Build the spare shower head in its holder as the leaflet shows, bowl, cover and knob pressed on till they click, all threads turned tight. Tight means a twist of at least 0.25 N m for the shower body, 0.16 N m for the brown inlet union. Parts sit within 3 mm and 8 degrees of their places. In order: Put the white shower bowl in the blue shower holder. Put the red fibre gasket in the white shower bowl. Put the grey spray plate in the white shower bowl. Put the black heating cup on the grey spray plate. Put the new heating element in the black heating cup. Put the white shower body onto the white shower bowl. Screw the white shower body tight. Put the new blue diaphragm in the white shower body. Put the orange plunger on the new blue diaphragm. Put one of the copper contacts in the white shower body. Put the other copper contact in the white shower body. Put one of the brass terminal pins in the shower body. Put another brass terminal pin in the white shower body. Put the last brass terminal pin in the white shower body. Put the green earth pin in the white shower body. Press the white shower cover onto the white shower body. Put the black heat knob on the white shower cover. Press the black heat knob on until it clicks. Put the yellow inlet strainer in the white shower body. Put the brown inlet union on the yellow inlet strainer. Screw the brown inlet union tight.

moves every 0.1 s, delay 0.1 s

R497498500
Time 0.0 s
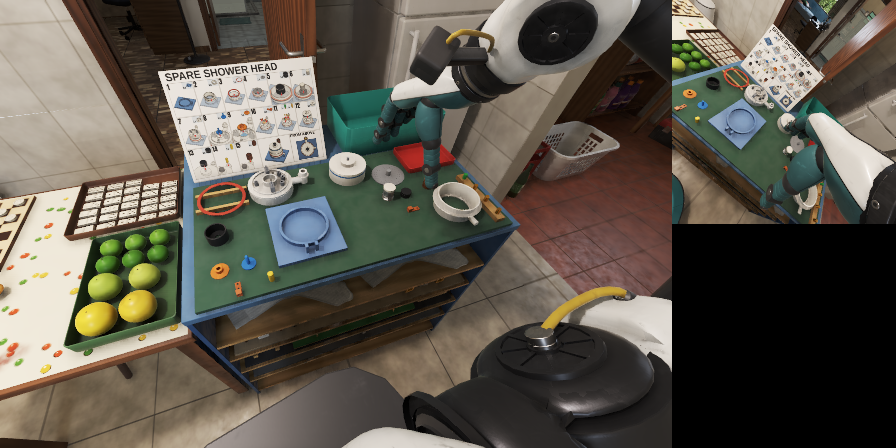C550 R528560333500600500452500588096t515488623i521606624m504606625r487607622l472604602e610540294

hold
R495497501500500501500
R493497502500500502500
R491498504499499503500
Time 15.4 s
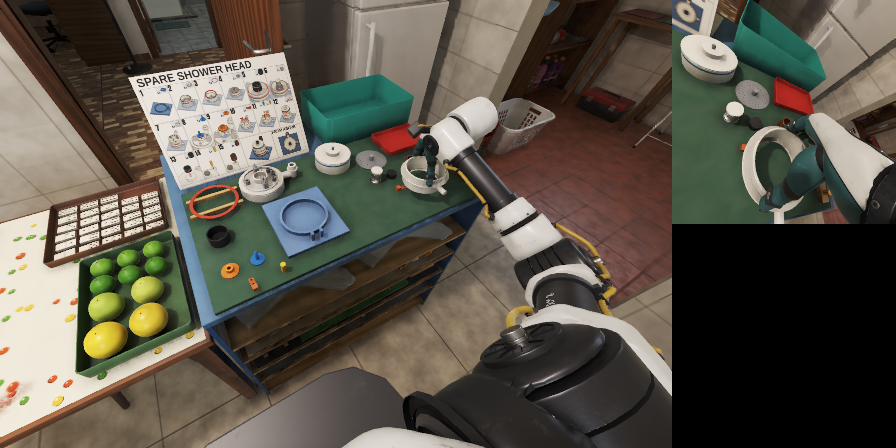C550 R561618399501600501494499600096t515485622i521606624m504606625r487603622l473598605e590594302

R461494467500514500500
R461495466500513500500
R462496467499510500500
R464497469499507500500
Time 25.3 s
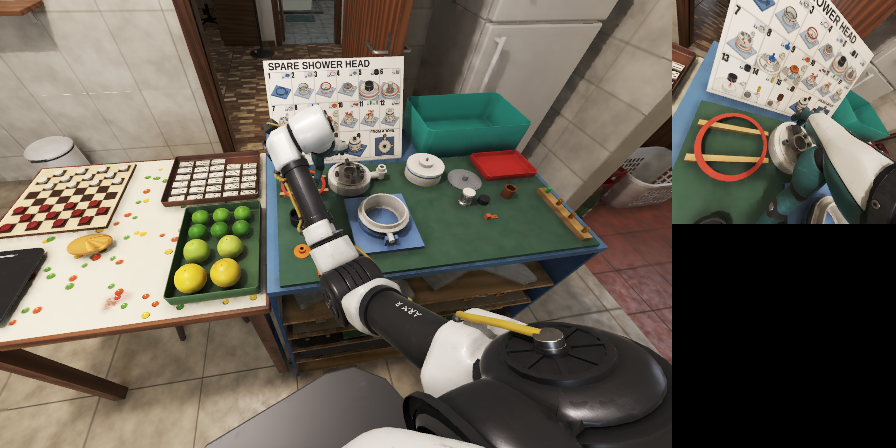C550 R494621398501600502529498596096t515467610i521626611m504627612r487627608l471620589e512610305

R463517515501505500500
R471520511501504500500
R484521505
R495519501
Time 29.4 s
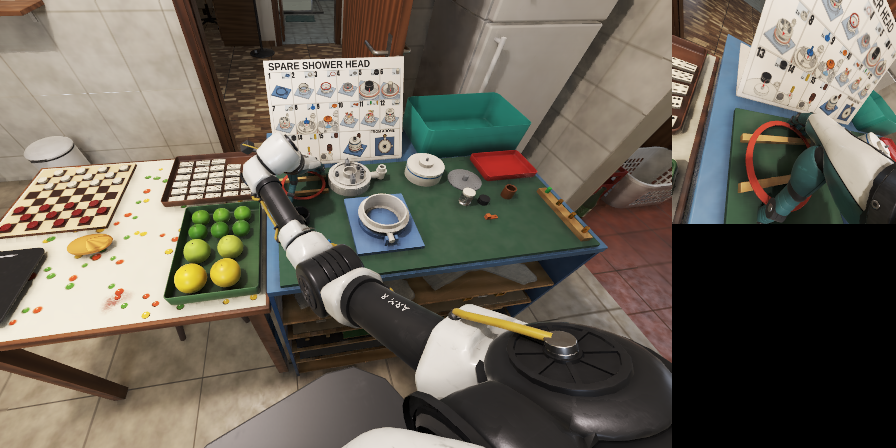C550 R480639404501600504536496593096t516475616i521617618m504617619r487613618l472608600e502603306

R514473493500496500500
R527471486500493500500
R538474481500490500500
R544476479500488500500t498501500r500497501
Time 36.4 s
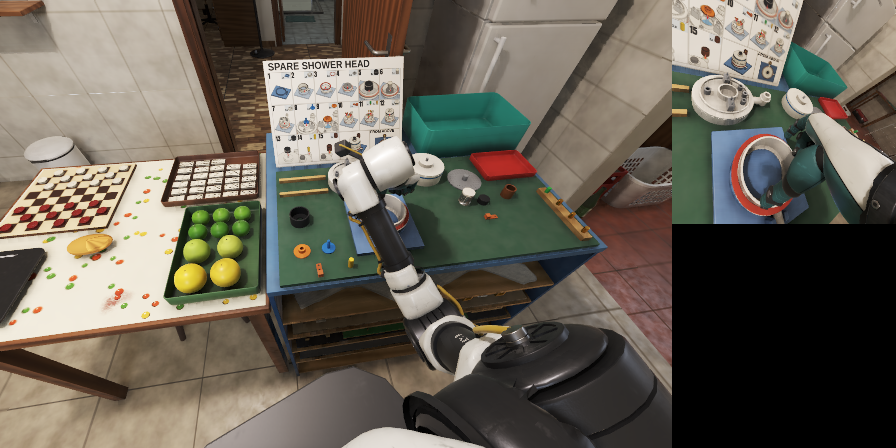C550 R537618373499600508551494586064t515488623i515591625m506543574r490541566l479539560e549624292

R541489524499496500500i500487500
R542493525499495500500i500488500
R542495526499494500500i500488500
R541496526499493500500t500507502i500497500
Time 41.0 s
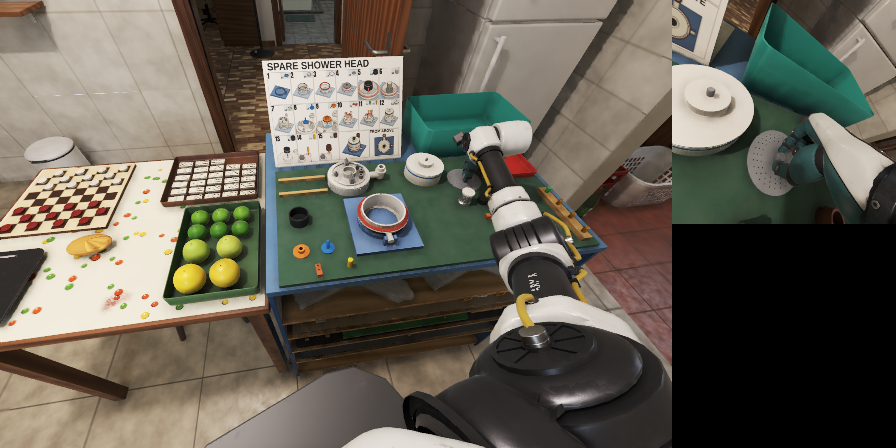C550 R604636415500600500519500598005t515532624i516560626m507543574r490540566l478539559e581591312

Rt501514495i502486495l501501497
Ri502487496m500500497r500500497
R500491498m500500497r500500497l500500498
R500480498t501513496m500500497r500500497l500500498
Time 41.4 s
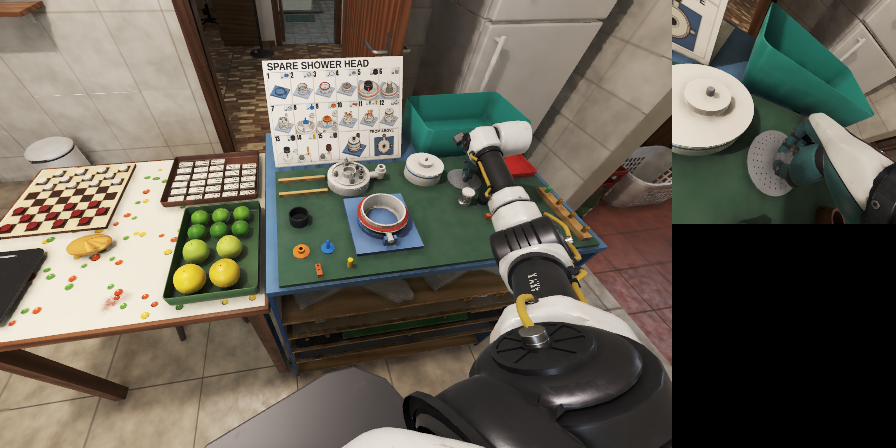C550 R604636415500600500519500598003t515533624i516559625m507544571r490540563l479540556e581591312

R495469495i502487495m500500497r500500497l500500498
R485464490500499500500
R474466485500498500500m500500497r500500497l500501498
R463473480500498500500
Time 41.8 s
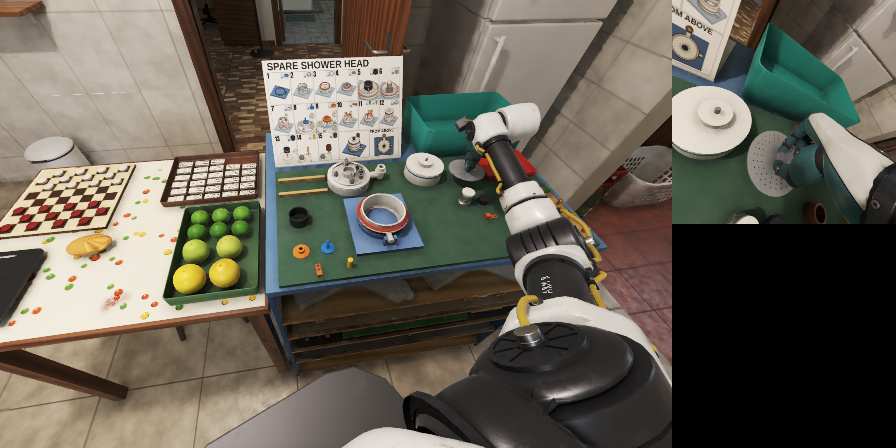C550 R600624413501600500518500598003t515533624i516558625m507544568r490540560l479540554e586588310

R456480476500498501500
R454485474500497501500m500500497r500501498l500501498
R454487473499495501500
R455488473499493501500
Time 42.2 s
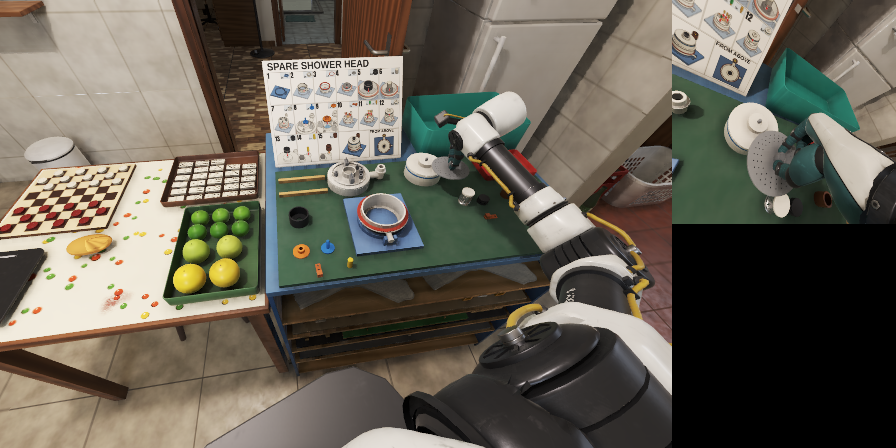C550 R582617403501600501514499599003t515533624i516558625m507544565r490541557l478541552e596586302

R456490472500491501500m500501498r499501499
R455492471500490501500
R455494470499489501500
R456496471499489501500
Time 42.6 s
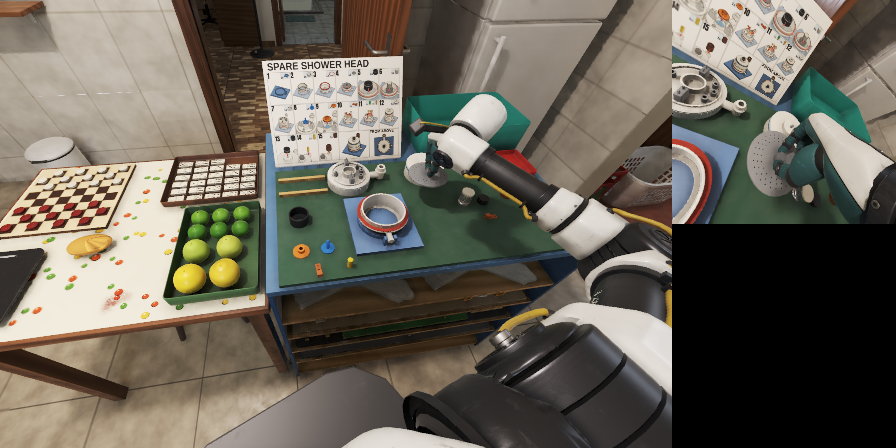C550 R563613392501600501501499600003t515533624i516558625m507545562r490542556l478541551e603578298

R455499470499490500500
R456502469500492500500
R458505469500494501500
R465508470499496500500
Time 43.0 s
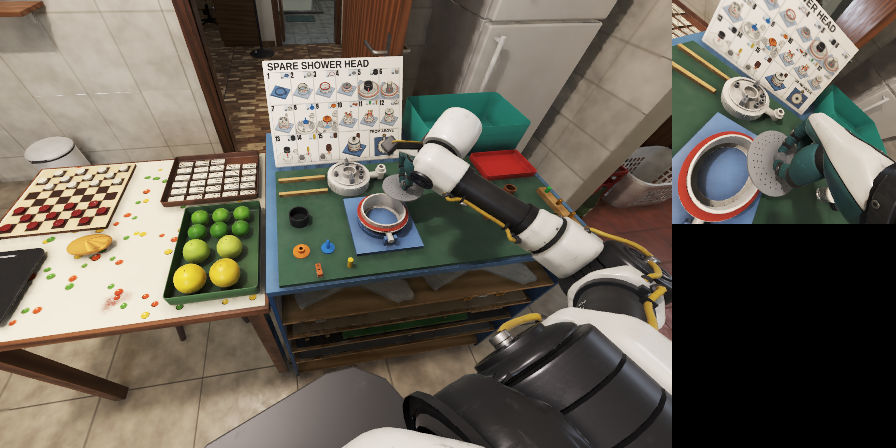C550 R544614378501600501488499599003t515533624i516558625m507545562r490542556l478541551e601586296

R474511476499497500500
R484515485
R493513493
R497506497
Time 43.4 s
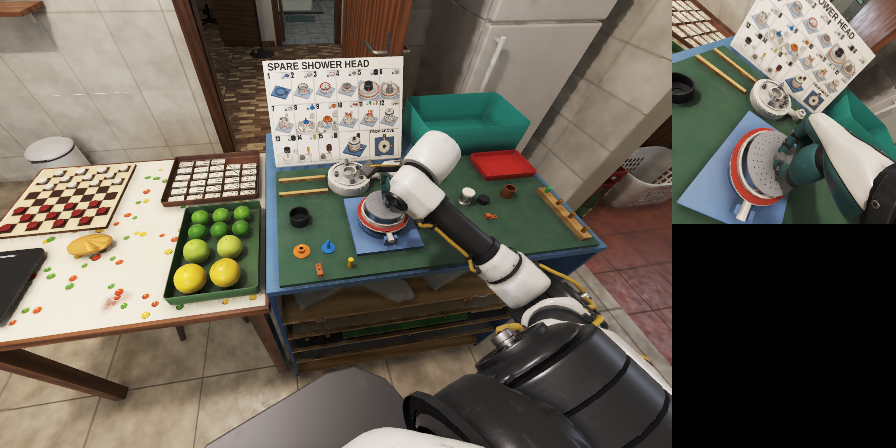C550 R535620370500600500484500599003t515533624i516558625m507545562r490542556l478541551e589605292

hold
hold
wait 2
R499498501
R498499501
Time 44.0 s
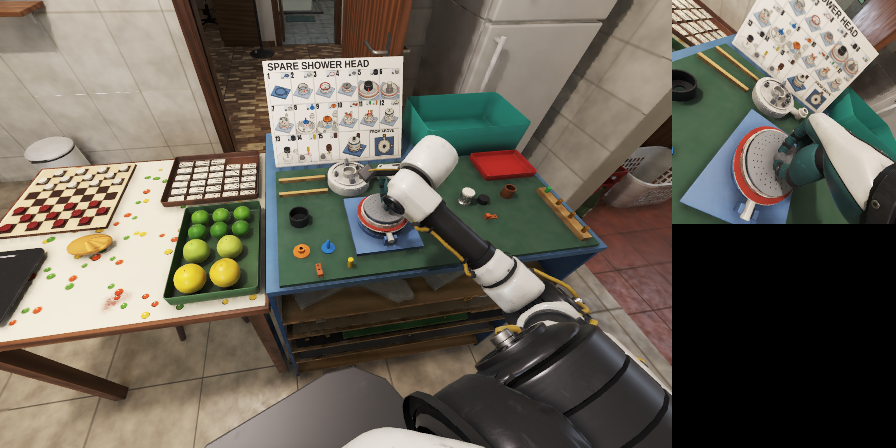C550 R535621370500600500484500599003t515533624i516558625m507545562r490542556l478541551e588607291

R498499501
hold
hold
hold
R499499499501500500500
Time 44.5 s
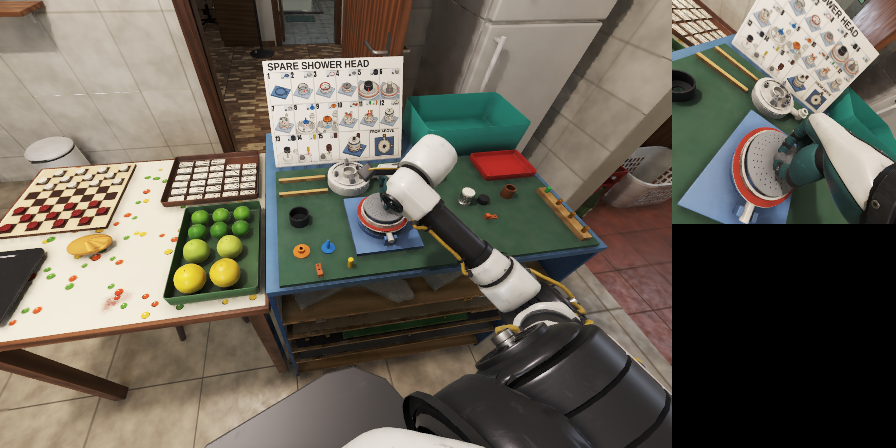C550 R535621370500600500484500599003t515533624i516558625m507545562r490542556l478541551e586608292

R499500499502500501500
R499501499
R499503499
R499504499
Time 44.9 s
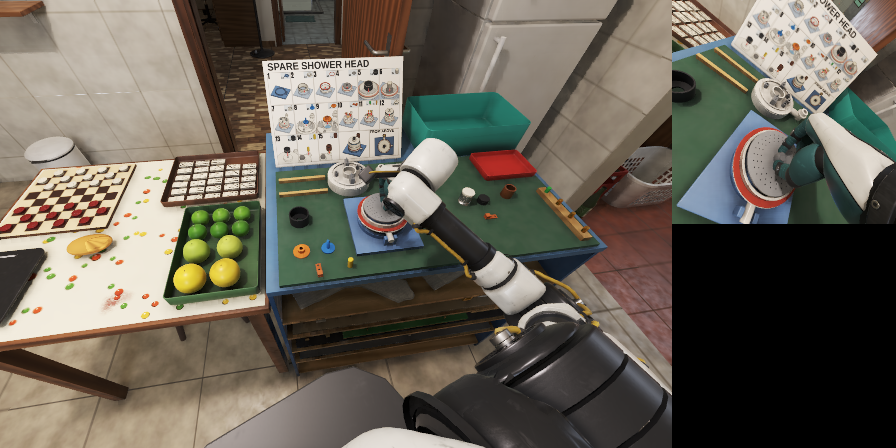C550 R535622370499600502484498599003t515533624i516558625m507545562r490542556l478541551e588607291

R498504499
R498503500
R499503500
R499503499
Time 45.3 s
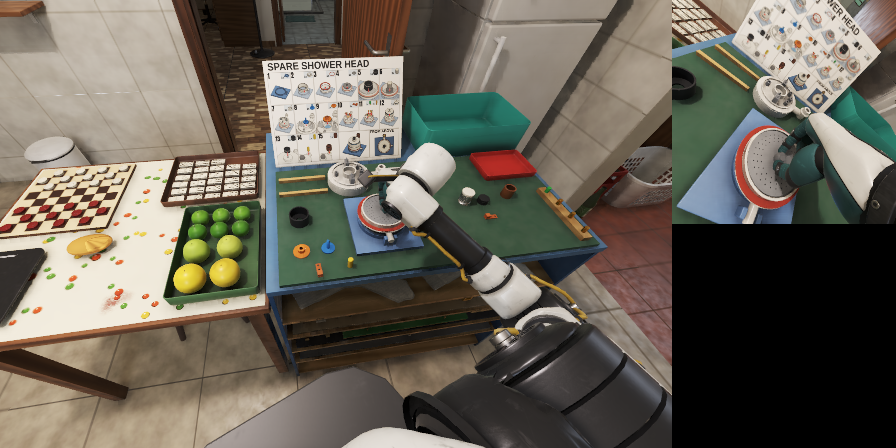C550 R535624371499600501484499599003t515533624i516558625m507545562r490542556l478541551e587609289

R499504499
R499504499
R499504499
R499504499
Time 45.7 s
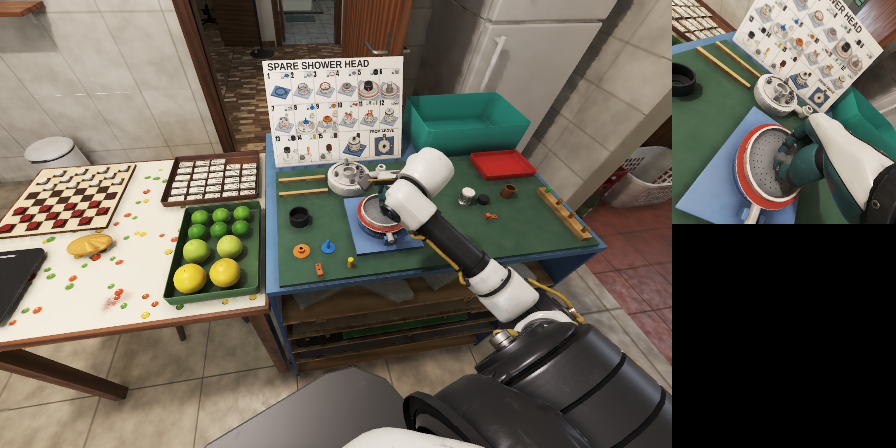C550 R535626371499600501484498599003t515533624i516558625m507545562r490542556l478541551e586610288

R499504499
R499504500
R499504500
R499504499
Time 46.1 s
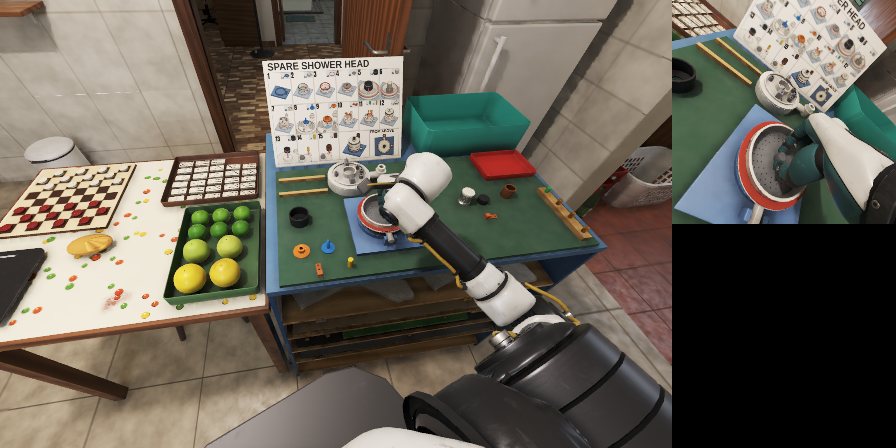C550 R535629371499600501484499599003t515533624i516558625m507545562r490542556l478541551e585611287

R499504499t502513496r500502500
R499503499
R499503499
R499504499
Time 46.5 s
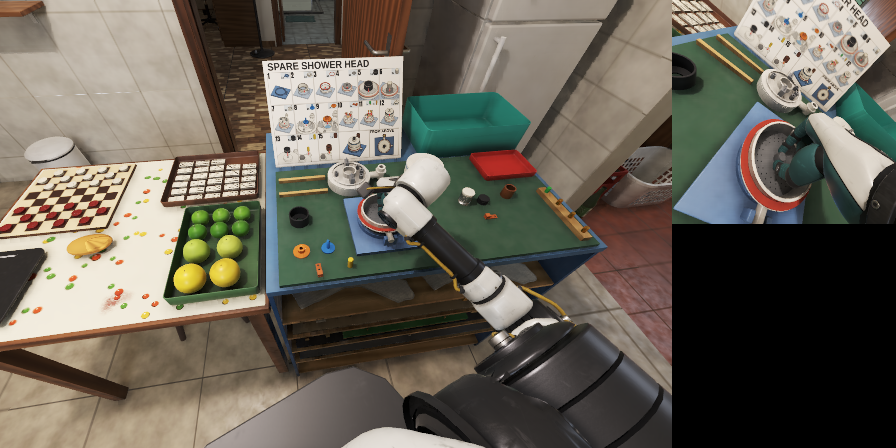C550 R535631370499600501484499599004t515533624i516558625m507545562r490543556l478542551e584613286

R499504499
R499502499
hold
R499500500
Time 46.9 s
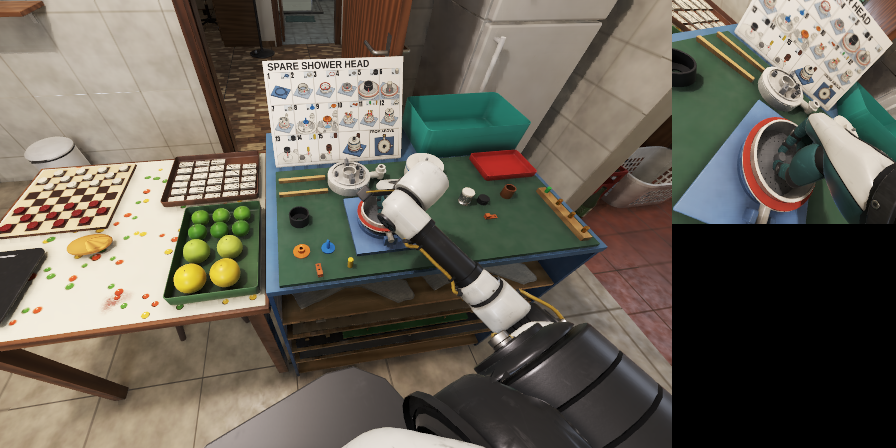C550 R535633370499600502484498599004t515533624i516558625m507545562r490543556l478542551e584614285

hold
R499498499
hold
hold
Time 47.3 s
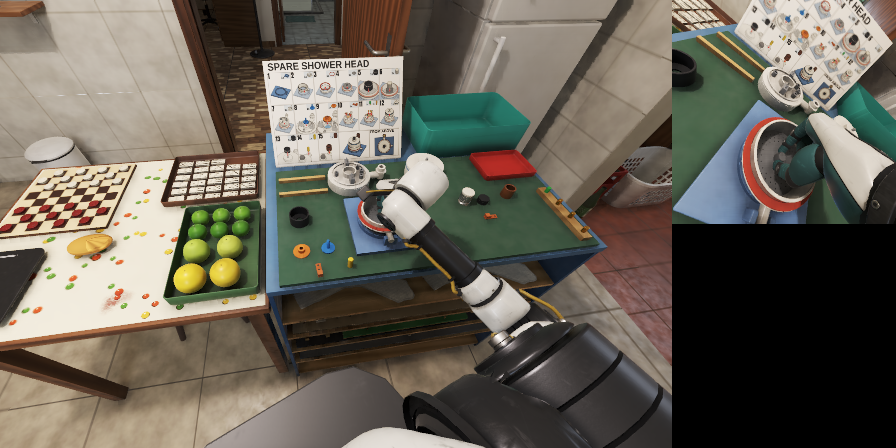C550 R535633371499600501484498599004t515533624i516558625m507545562r490543556l478542551e584614285

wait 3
Rt501510498i501490497
R499498500t500503499i500497499
R499497500t500499500i500501500
R499495499t500497500i500503500
R499486499t500495500i499505500
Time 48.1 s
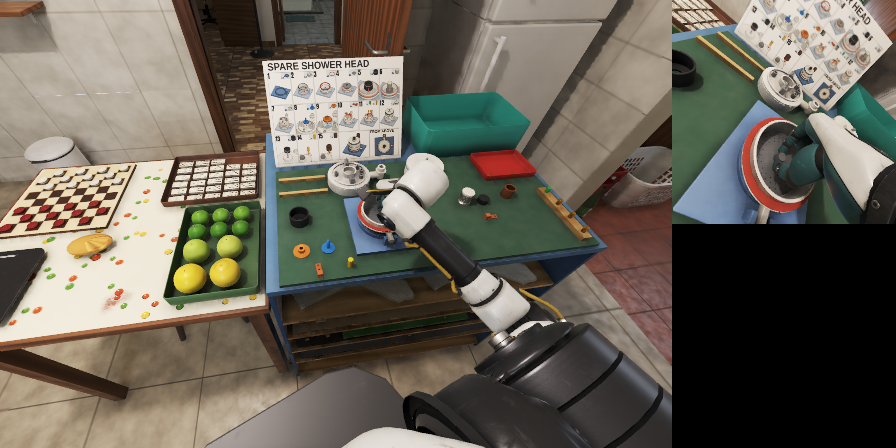C550 R535633371499600501484499599005t515532624i516559625m507545562r490543556l478542551e584614285

R497477499t500482500i499519500m500499505r500498503l500499501
R489470500500499500500t500478500i499524500m500499504r500499503l501498505
R479470500500497500500t500482500m500499508r500498506l500499504
R467477501500496499500m499500506r500499503l500499503
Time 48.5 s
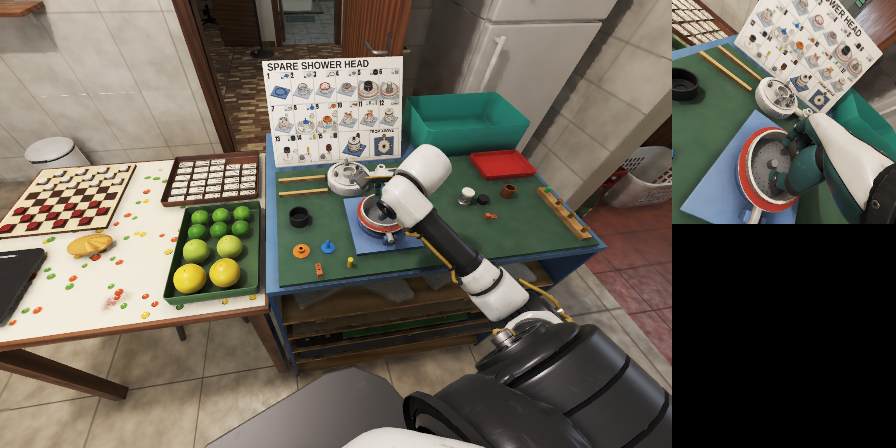C550 R532623371499600502483498599033t515514624i515580626m507544566r490542559l478540554e583612289

R458486501500494499500m499500506r500500502l500500502
R452491500499491499500m500500504r500500502
R451494500499489499500m500500503l501500502
R451497500500488500500r500500502
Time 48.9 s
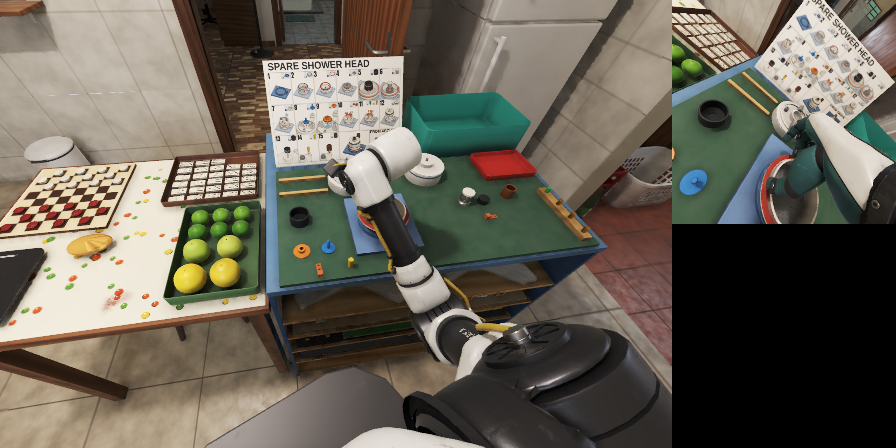C550 R514617371500600501472499596041t515508624i515585625m506544573r490541562l478540556e552622295

R450499500500487500500r500500502l500500502
R450502500500488500500l500500502
R451505500500491500500
R458511499500494500500r500499501
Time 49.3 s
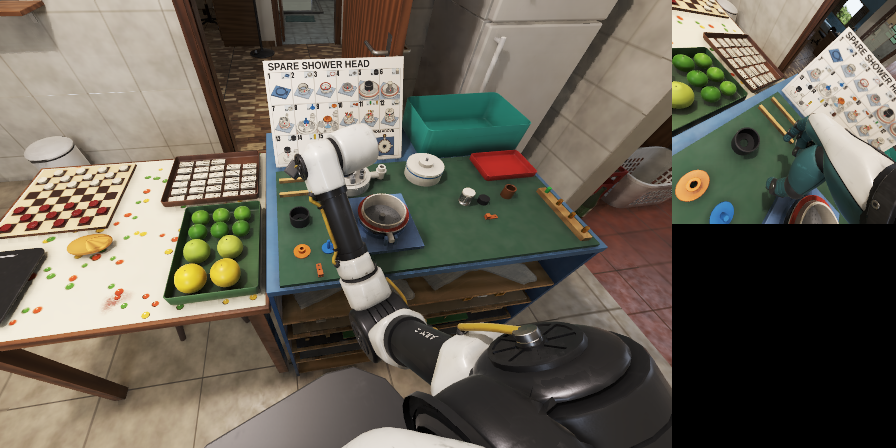C550 R493618372500600500456500590041t515508624i515585625m506544574r490541565l478539559e525622294

R466516499501496500500
R480519499501498500500r500499501
R493518498
R500512498
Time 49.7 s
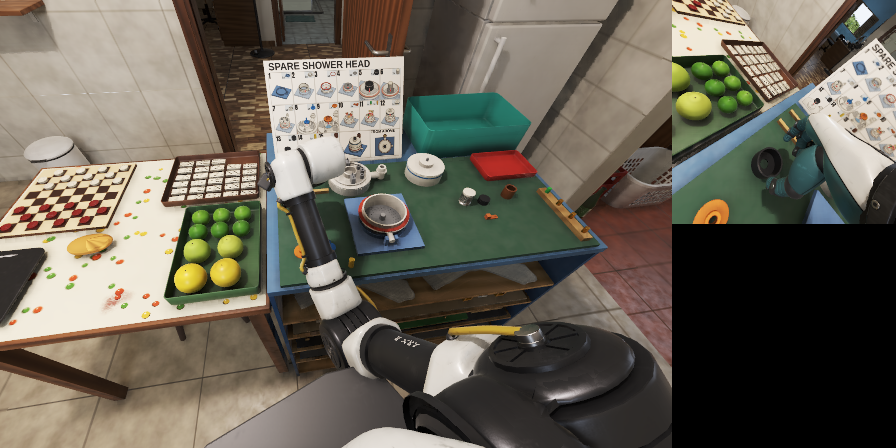C550 R481626372500600500451500587041t515508624i515585625m506544574r490540566l478539559e512621289

hold
hold
hold
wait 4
R501501498
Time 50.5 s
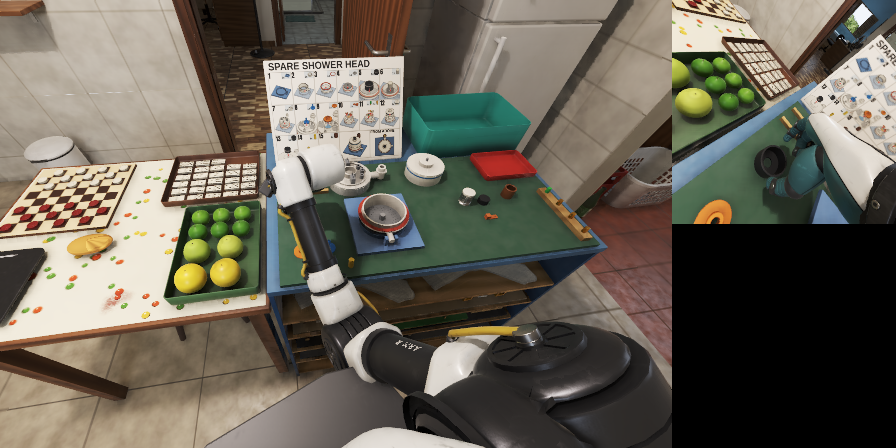C550 R481628372500600500451500587041t515508624i515585625m506544574r490540566l478539559e513622287

R501505498
R500508498
R499508499
R499507499
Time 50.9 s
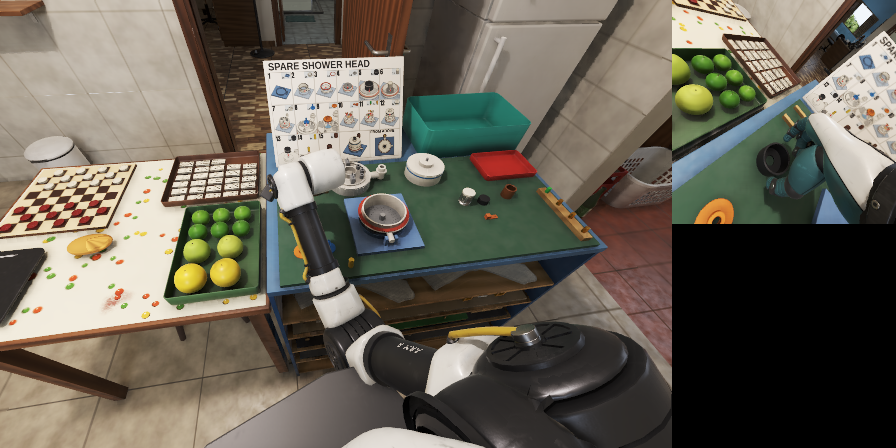C550 R481631371500600500451500587041t515508624i515585625m506544574r490540566l478539559e514623286

R500504499
R500501498
hold
hold
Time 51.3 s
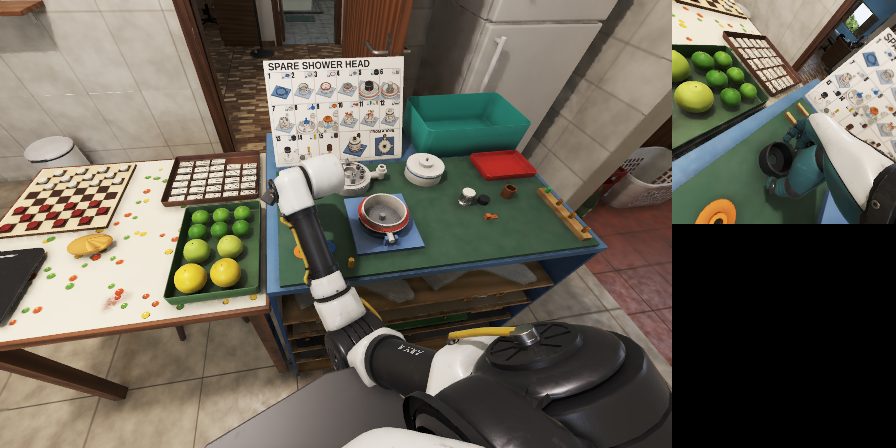C550 R481634371500600500451500587041t515508624i515585625m506544574r490540566l478539559e514624285

hold
Rt500505500i500495500
hold
Rt500505500i500495500
Rt500504500i500495500
Rt500504500i500495500
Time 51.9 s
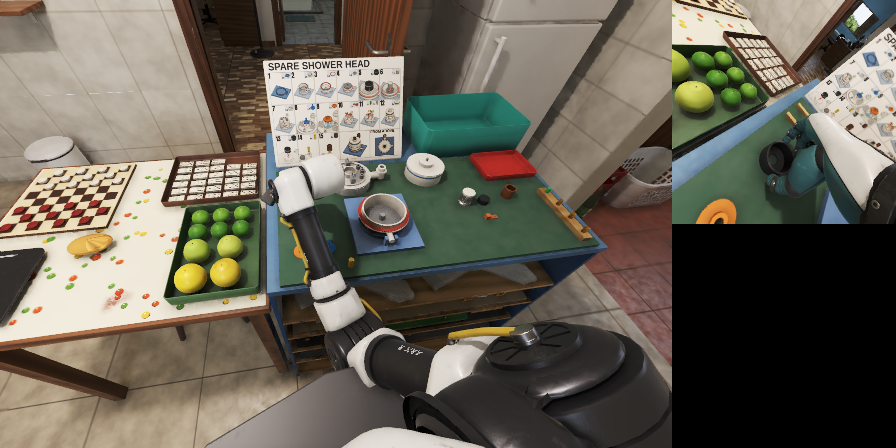C550 R481634371500600500451500587034t515513624i515580625m506544574r490540566l478539559e514624285

Ri500495500
R499499499t500501500i500498500
Rt500505500i501494500m500500499r500500499l501500499
Rt501510499i502490499m500500497r500500497l501500497
Rt501512499i501489499
R500493499t501513498i501488498m500500497r500500497
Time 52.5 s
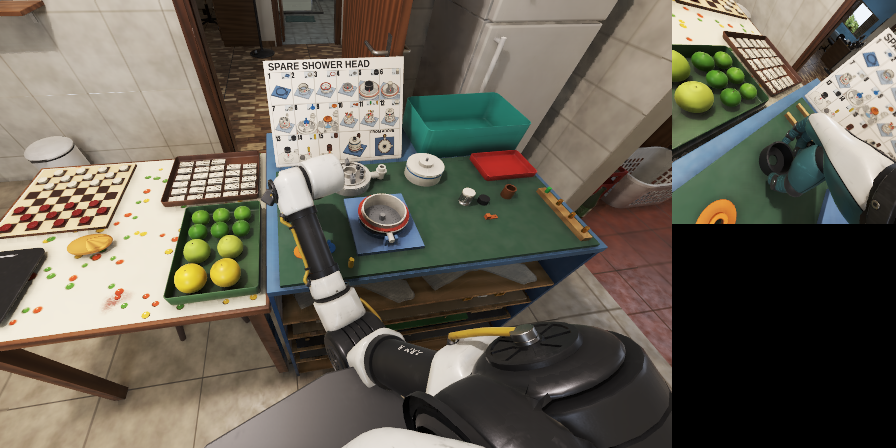C550 R481634371500600500451500587031t515514624i515577626m506544573r490540565l479539558e514624285

R501482499i501488498m500500497r500500497l500500498
R507472499500502500500m500500497l500500498
R517466498500503500500m500500497r500500497l500501498
R529467498500505500500
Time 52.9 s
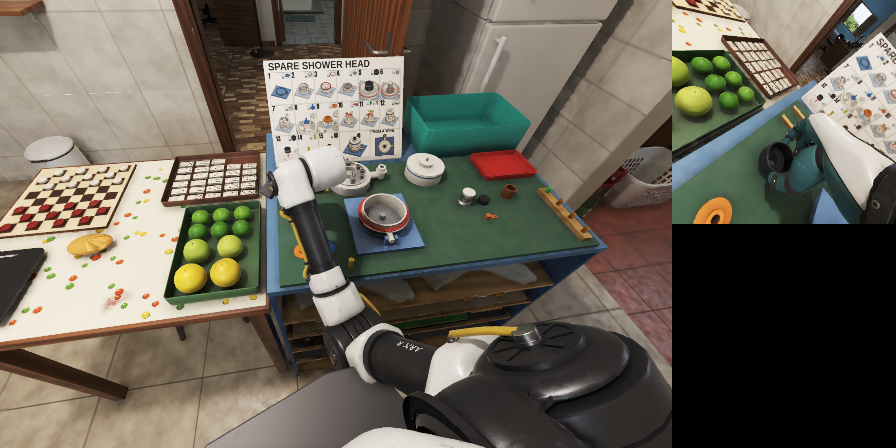C550 R483627371500600500452500588030t515515624i515577625m506544569r490540561l479540555e514622288

R538472498500507500500m500500497r500501497l500501498
R544479498500509500500
R545485498499511500500
R546489498499512500500m500500497r500501498l500501498
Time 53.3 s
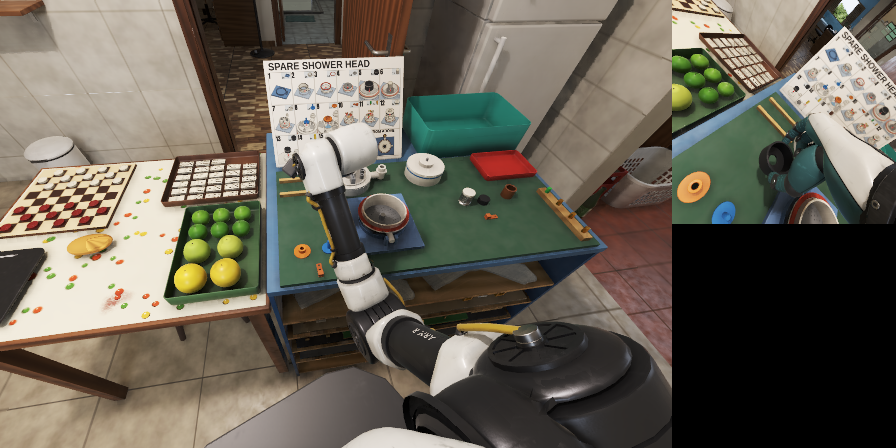C550 R498616371500600501462499592030t515515624i515577625m506544566r490541558l478541553e526622294

R548492498500511499500
R548496498500510499500
R545500499500508500500m500501499r499501499
R541504498500506500500
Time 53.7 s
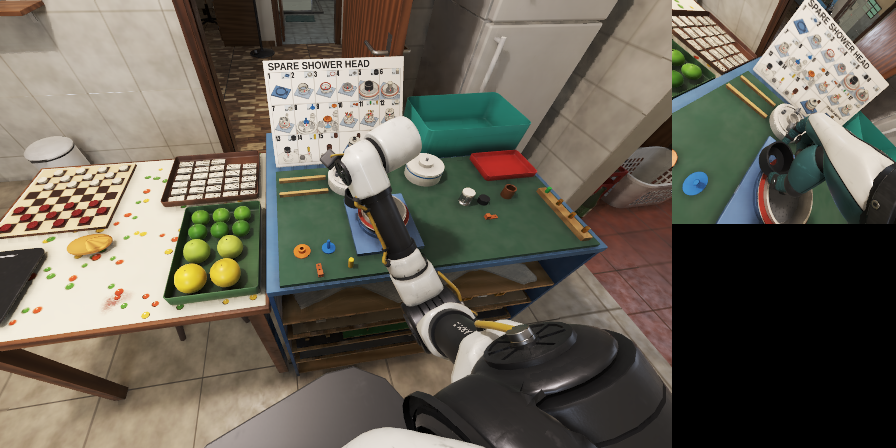C550 R519613371500600500477500597030t515515624i515577625m506544563r490542556l478542551e553620297

R534511498500504500500
R525516498
R513518498
R503515499
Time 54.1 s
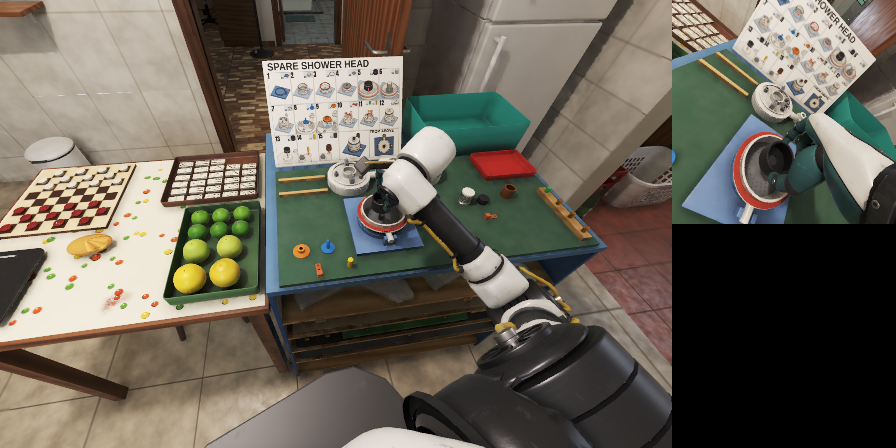C550 R534618370501600500484500599031t515515624i515577625m506545563r490542556l478542551e585608293

R498509500500501500500
R498502500
hold
hold
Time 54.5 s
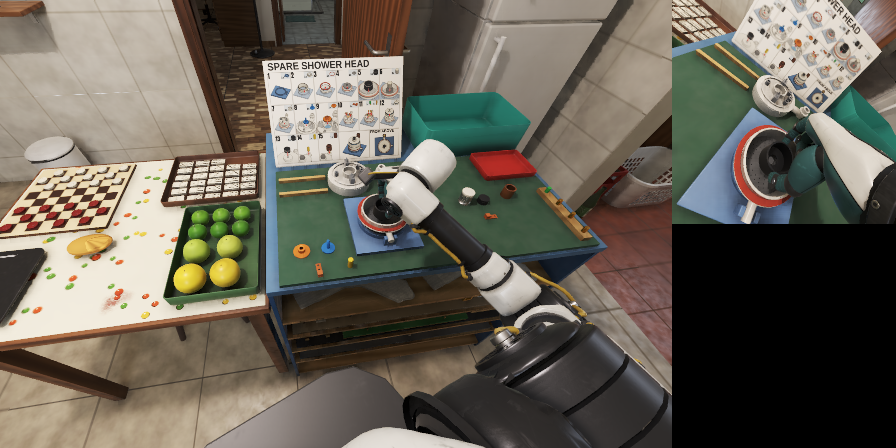C550 R535623370500600500484500599031t515515624i515577625m506545563r490542556l478542551e587608290

Rt502513499r500501500
R499500499
R498501499500499501500
R498502499
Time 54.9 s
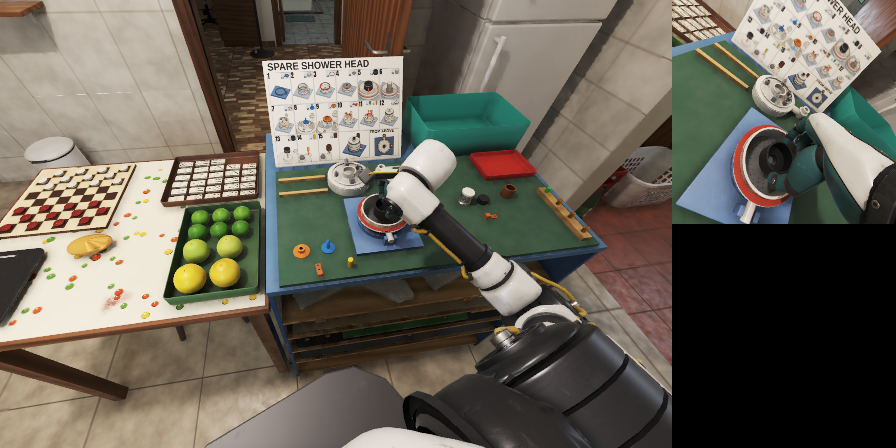C550 R535623370500600500484500599031t516515624i515577625m506545563r490543556l478542551e587608290

R499503499
R499503499
R499503499
R499503500
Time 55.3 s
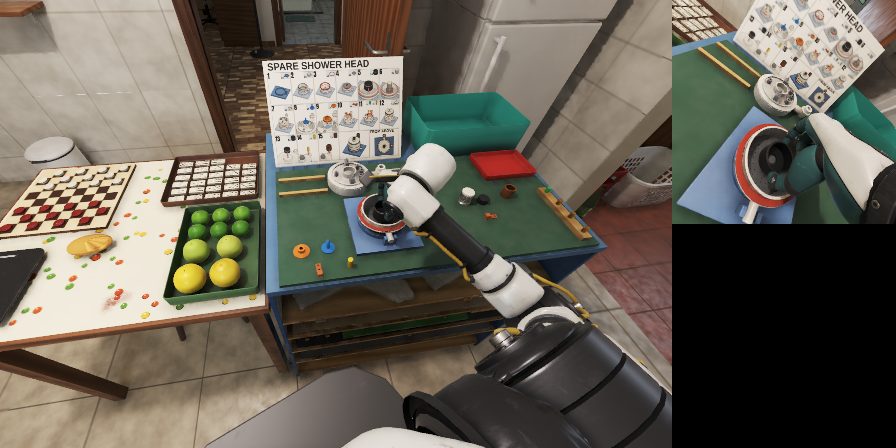C550 R535625370499600500484500599031t516515624i515577625m506545563r490543556l478542551e588608289

R499504500
R499504499
R499503499
R499503499
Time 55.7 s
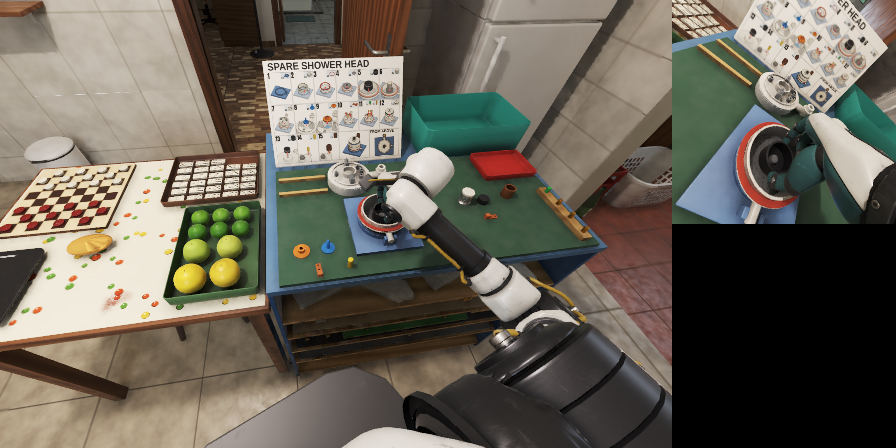C550 R535627370499600500484500599031t516515625i515577625m506545563r490543556l478542551e587610288

R499503499
hold
R499498499
hold
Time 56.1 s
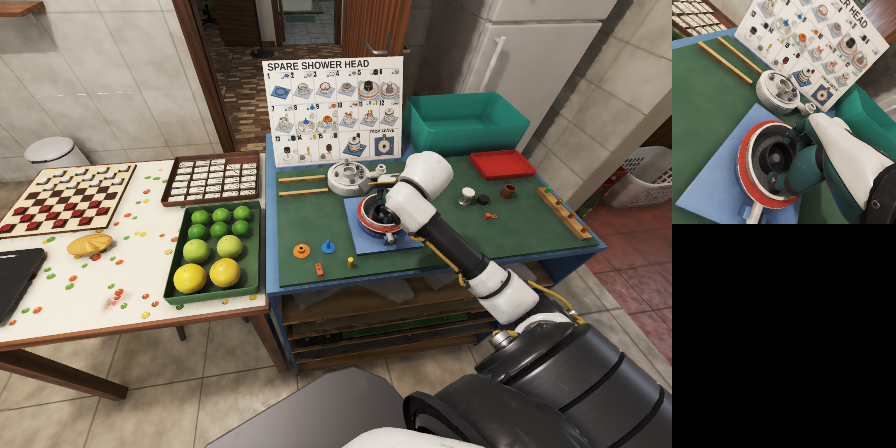C550 R535629370499600500484500599031t516515624i515577625m506545563r490543556l478542551e586610288

hold
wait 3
Rt500510499i500489499
R498499500t500504500i500496500
Rt500499500i500501500
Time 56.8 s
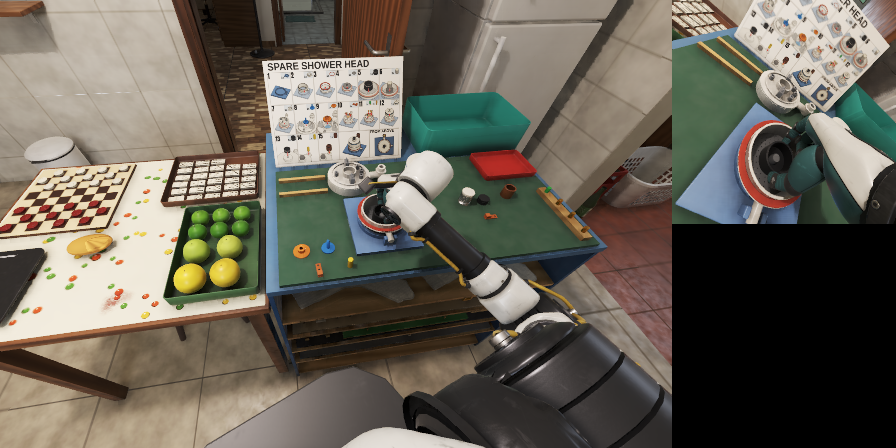C550 R535628370499600500484500599031t516515625i515577625m506545563r490543556l478542551e586610288

Rt500497500i501503500
Rt501496500i501505500
Rt500495500i500506500m500499504r500499502l501498502
Rt500497500i500504500m500499506r500498506l500499503
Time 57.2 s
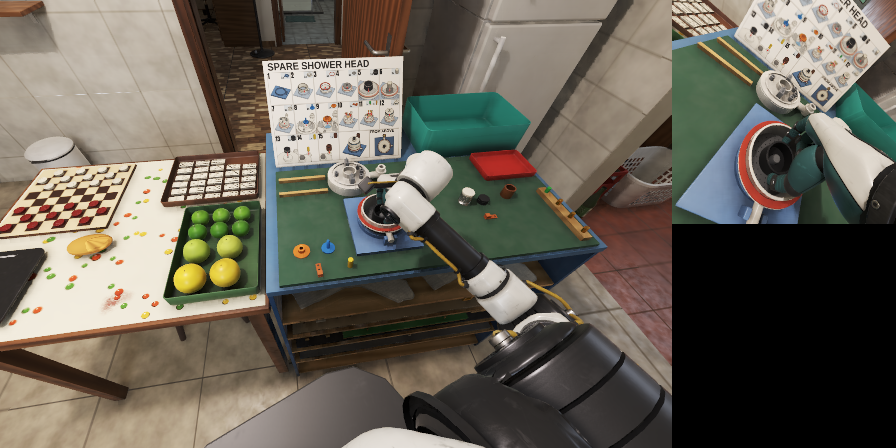C550 R535629370499600500484500599034t516513625i515579626m506545563r490543556l478542551e586611288

Rr500499505l501498506
Rt499500500m500500506r500499503l500500504
Rm500500506r500500502l500500502
Rr500500502l500500502
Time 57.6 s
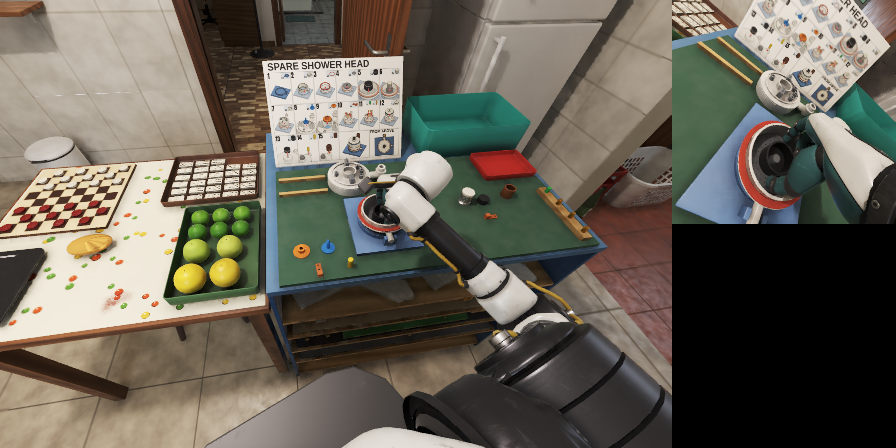C550 R535629370499600500484500599039t516509625i515584626m506544569r490541561l479540556e586611288

Rr500501503
Rm500500501r500500502
Rr500500502l500500501
hold
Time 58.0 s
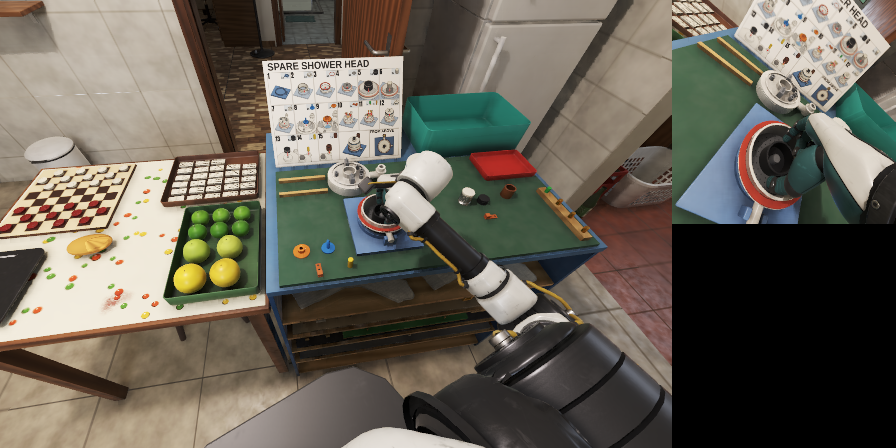C550 R535629370499600500484500599039t515509625i515584626m506544574r490541565l478540558e586611288

Rr500499501
Rr500499501l501499501
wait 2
R499497500
R499492500501500500500e499495500
R499485500e498488498
R499477499e497482498
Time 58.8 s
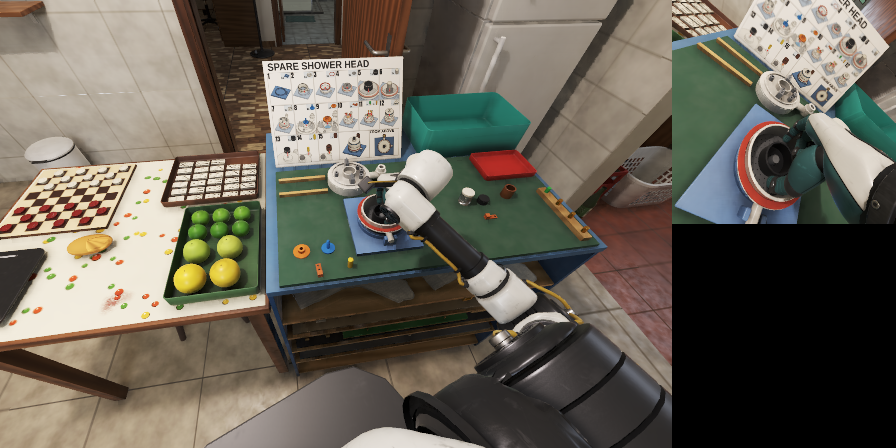C550 R535628371499600500484500599039t515509625i515584626m506544574r490540566l479539560e585611288

R499473498e498478500
R499473499e499478500
R499475500e498478500
R499477500e498479499
